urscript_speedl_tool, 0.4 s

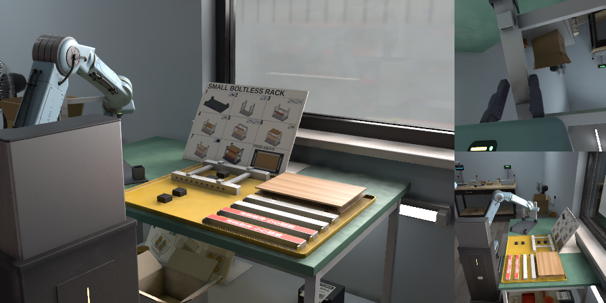R -422 333 1726, -39 56 73, -88 -1 -47, 36. Base. Camera 492, 0 26 97, 100 0 0

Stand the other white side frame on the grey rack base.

speedl(in_tool([0.002, 0.014, -0.082, 0.00, 0.03, -0.03]), a=5)
rq_move(129)
set_base([0.000, 0.000, 0.000])
